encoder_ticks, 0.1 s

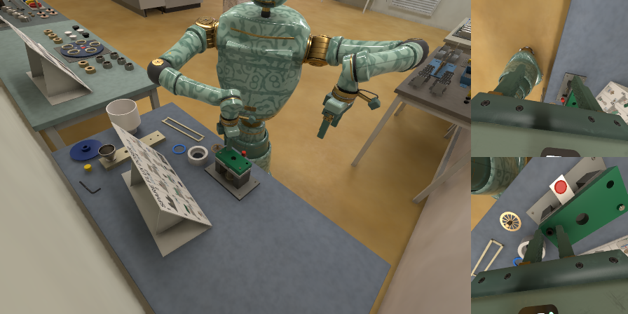R joints 88 20 -93 104 111 -104 -5, 426 -40 144, -1 0 -100, 85 53 0, 23. L joints 133 60 -113 113 -108 110 -107, 435 300 328, 0 0 -100, 86 -51 0, 81. Torso joints 307. Base. Camera 1089 104 792, -68 -11 -73, -23 97 7
3047,2279,988,3229,3315,870,1986,23,3556,2735,759,3334,821,3299,828,81,307,0,0,2048

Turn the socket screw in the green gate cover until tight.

3017,2280,1022,3229,3314,828,1675,23,3556,2735,759,3334,821,3299,828,81,307,0,0,2048
